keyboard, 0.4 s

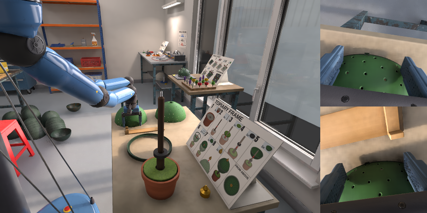R -177 571 1061, 0 100 1, -98 0 -20, 94. L -225 571 1285, 0 100 -2, 98 0 21, 94. Base. Camera 595, 0 39 92, 100 -1 0

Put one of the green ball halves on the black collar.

R> a2 r1 w11 L> d2 r1 s11
